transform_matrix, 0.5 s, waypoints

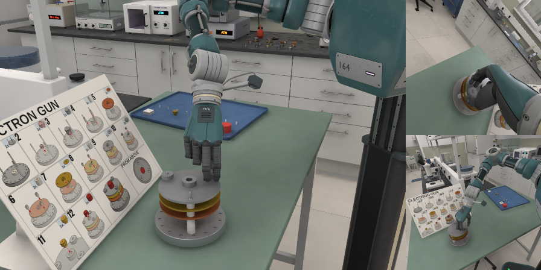R 472 2 120, -1 1 -100, 52 85 1, 30, tips 15 24 125, 24 69 125, 6 70 125, -10 40 66, -21 40 59. Base. Camera 805 635 523, -40 -82 -41, -90 44 -1
matrix: -0.852 0.524 -0.007 0.472 0.524 0.852 0.011 0.002 0.012 0.006 -1.000 0.120; gripper: 0.030; thumb: 0.015 0.024 0.125; index: 0.024 0.069 0.125; middle: 0.006 0.070 0.125; ring: -0.010 0.040 0.066; little: -0.021 0.040 0.059
base: 0.000 0.000 0.000

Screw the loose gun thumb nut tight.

matrix: -0.999 0.034 -0.005 0.475 0.033 0.999 0.012 0.001 0.005 0.012 -1.000 0.119; gripper: 0.031; index: 0.024 0.070 0.126; middle: 0.006 0.070 0.126; little: -0.021 0.040 0.060
